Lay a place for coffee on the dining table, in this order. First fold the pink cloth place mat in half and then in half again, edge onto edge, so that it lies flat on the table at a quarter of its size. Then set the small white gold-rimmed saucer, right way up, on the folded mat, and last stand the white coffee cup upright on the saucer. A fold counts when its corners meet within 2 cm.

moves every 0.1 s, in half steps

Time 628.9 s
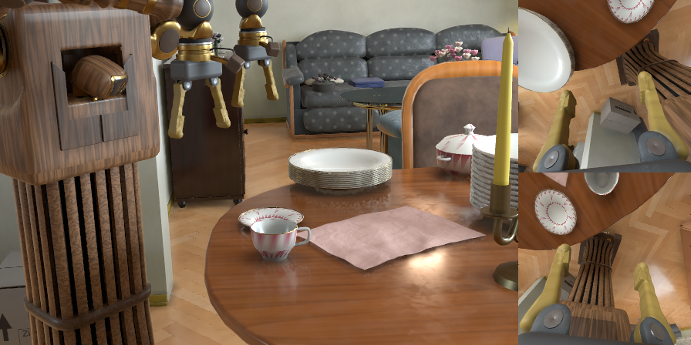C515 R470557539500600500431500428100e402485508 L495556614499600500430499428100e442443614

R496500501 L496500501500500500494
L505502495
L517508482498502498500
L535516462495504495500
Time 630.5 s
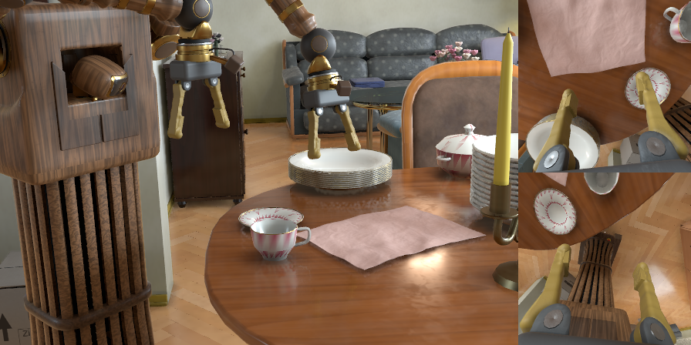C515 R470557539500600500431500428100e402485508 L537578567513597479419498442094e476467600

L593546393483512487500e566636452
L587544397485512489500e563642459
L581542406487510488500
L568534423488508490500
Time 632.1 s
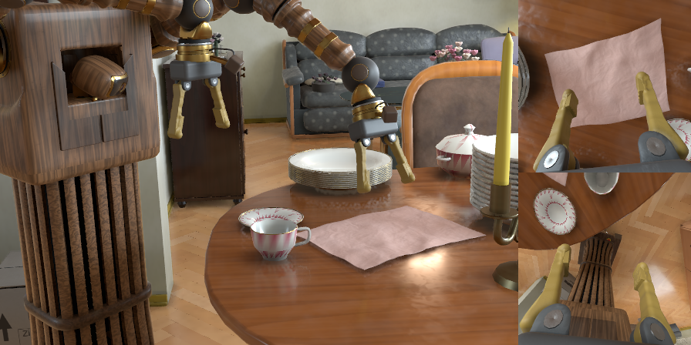C515 R470557539500600500431500428100e402486508 L557588544519593468414500449094e488493593

hold
hold
L497500505
L497516505
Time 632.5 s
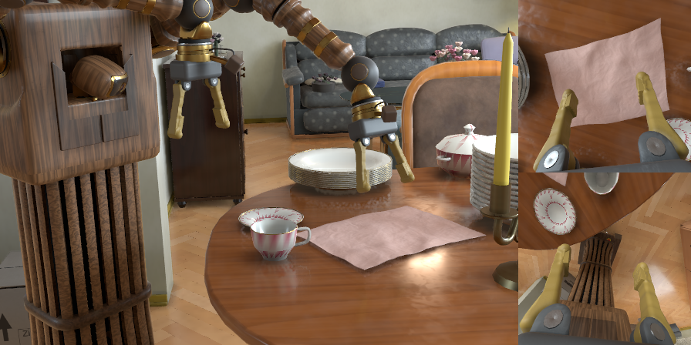C515 R470557539500600500431500428100e402486508 L557588544519593468414500449094e488492593

L497536507
L498560509
L498578511
L498582511
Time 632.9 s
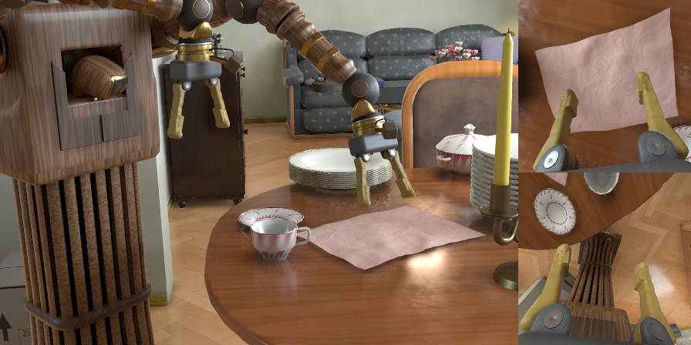C515 R470557539500600500431500428100e402485508 L557597544518593468414499449094e490498593

L498576511
L496560509
L496544509
L495532507
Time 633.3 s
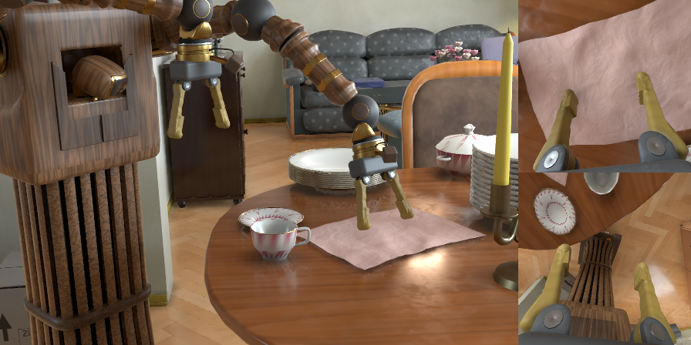C515 R470557539500600500431500428100e402485508 L557607544518593468414500449094e492506594

L495524507
L495516507
hold
hold
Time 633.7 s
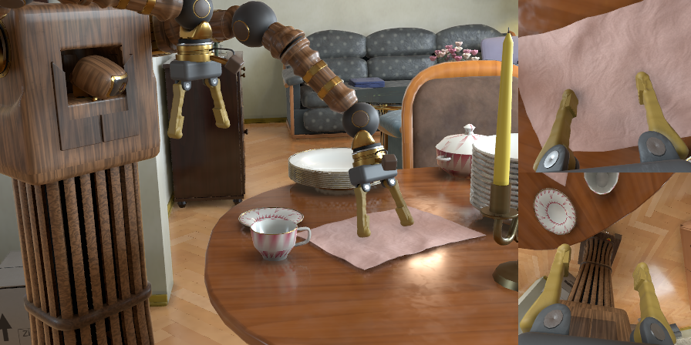C515 R470557539500600500431500428100e402485508 L557610544518593468414500449094e493510594

hold
hold
L496500509
L496502509
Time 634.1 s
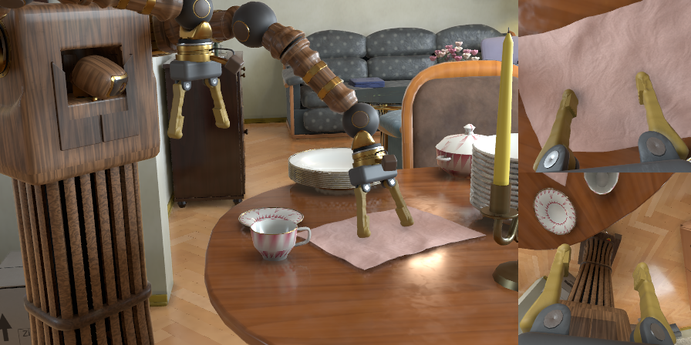C515 R470557539500600500431500428100e402485508 L557610544518593468414500449094e493510594

hold
L495500507
hold
hold
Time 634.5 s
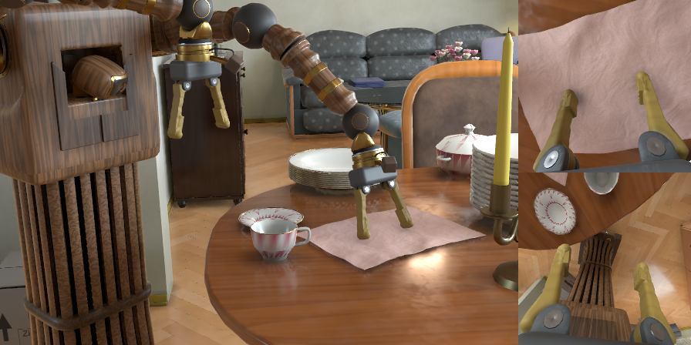C515 R470557539500600500431500428100e402486508 L557611544518593468414500449094e493511594

hold
L496500509
L496502509
hold
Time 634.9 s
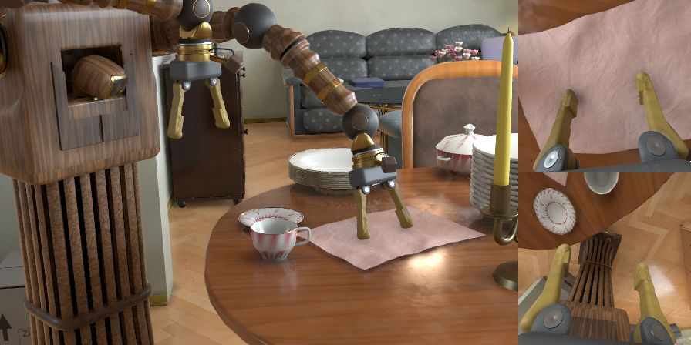C515 R470557539500600500431500428100e402485508 L557611544519593468414500449094e493511594

hold
hold
L495502507498500500490
L495502507498500500490
